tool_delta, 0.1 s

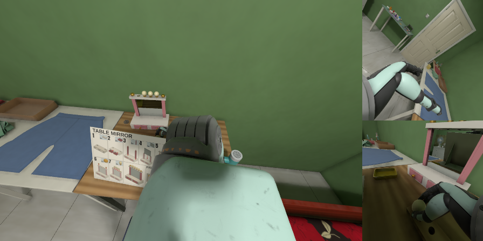R -130 676 509, -52 82 -25, -43 0 90, 25, tips 13 18 105, 18 57 105, 3 56 106. L -405 360 -121, -32 -1 95, 91 -29 31, 81, tips 13 10 103, 18 -89 104, 3 -89 105. Base. Head -80 45. Camera 722, 3 71 71, 100 -5 0

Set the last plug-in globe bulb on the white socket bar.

R506500491500500500485t500512497i500491498m500496499 L500500500500500500500 B500500500 E500500
